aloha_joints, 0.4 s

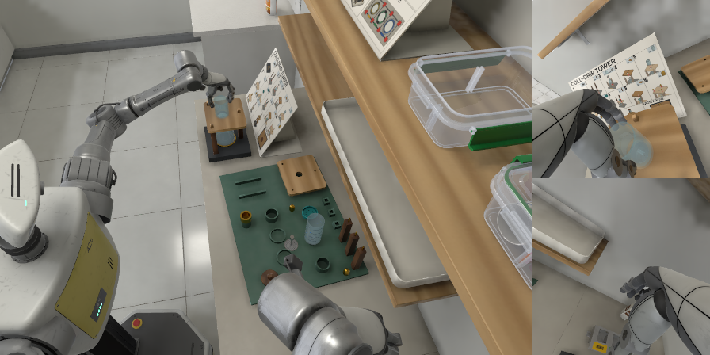R joints 93 58 -48 87 -106 96 -135, 657 -170 529, 0 0 -100, 100 0 0, 104, tips 9 -10 133, 25 112 135, 7 113 135, -11 113 131. L joints -26 64 45 101 59 -76 18, 346 807 245, -1 0 -100, -83 -56 1, 57, tips 12 -13 134, 26 -85 135, 7 -86 135, -11 -46 60. Torso joints 796. Base. Camera 510 -342 1200, 1 62 -78, 100 -1 0
[-0.453, 1.112, 0.786, 1.763, 1.023, -1.323, 0.312, 0.55, 0.012, -0.013, 0.134, 0.026, -0.085, 0.135, 0.007, -0.086, 0.135, -0.011, -0.046, 0.060, 1.615, 1.015, -0.834, 1.514, -1.856, 1.677, -2.357, 1.00, 0.009, -0.010, 0.133, 0.025, 0.112, 0.135, 0.007, 0.113, 0.135, -0.011, 0.113, 0.131, 0.796, 0.000, 0.000, 0.000]

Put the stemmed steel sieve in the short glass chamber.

[-0.471, 1.166, 0.844, 1.766, 1.074, -1.371, 0.324, 0.63, 0.012, -0.010, 0.134, 0.026, -0.092, 0.135, 0.007, -0.091, 0.135, -0.011, -0.044, 0.069, 1.614, 1.016, -0.834, 1.515, -1.857, 1.676, -2.356, 1.00, 0.009, -0.010, 0.133, 0.025, 0.112, 0.135, 0.007, 0.113, 0.135, -0.011, 0.113, 0.131, 0.797, 0.000, 0.000, 0.000]
